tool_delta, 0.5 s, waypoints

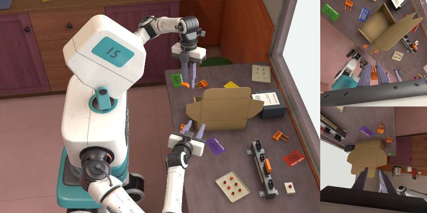R 127 1334 1046, 32 36 87, -94 0 34, 42. L 102 1266 1209, 3 96 -27, 85 -16 -49, 20. Base. Camera 2339, -1 76 65, 100 1 0

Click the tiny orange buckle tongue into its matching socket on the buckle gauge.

R500500500 L471573606512484476494 B500500500
